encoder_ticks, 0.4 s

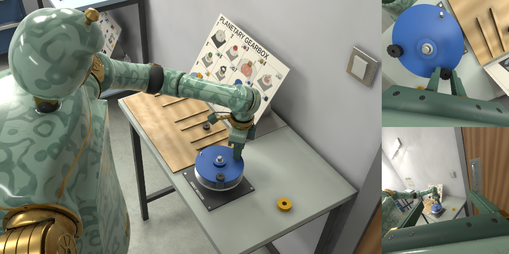R joints 21 60 22 107 -73 87 -64, 414 -332 1318, 39 92 -7, 92 -39 -6, 110. L joints 42 43 -43 94 96 -120 53, 467 303 909, -1 0 -100, 36 93 0, 25. Torso joints 397. Base. Camera 256 -589 1867, 5 73 -69, 100 -7 0
2283,2726,2303,3265,1221,3035,1323,110,2531,2538,1558,3113,3141,683,2646,25,397,0,0,2048

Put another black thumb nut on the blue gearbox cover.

2285,2727,2302,3265,1221,3035,1323,110,2514,2525,1583,3114,3130,671,2011,12,397,0,0,2048
